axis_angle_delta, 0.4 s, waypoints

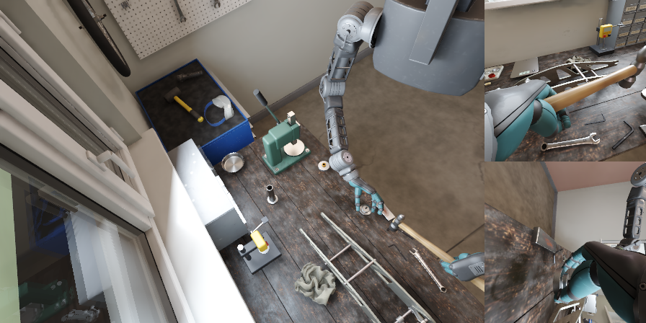R 406 62 67, 67 36 -65, -42 91 8, 53, tips 15 26 128, 23 82 128, 4 106 125, -13 107 122. L 460 362 152, -20 -37 -91, -95 30 9, 0, tips 11 -58 112, 20 -39 109, 5 -39 70, -8 -35 61. Base. Camera 928 143 1243, -29 -47 -83, -63 75 -20

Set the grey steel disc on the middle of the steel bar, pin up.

right position: 0.2 0.1 0.1; rotation: 0.14 -0.22 -0.97 0.6; gripper: 3.9; thumb: 0.1 0.9 -0.1; index: -0.1 -0.9 0.0; middle: 0.0 0.0 0.0; ring: 0.0 0.0 0.0
left position: 0.1 0.0 0.1; rotation: -0.97 -0.17 -0.14 0.4; thumb: 0.5 -2.2 -1.6; index: -0.1 0.7 -0.4; middle: 0.1 0.2 -0.2; ring: 0.0 -0.3 -0.3
base: -1.5 -4.3 11.8
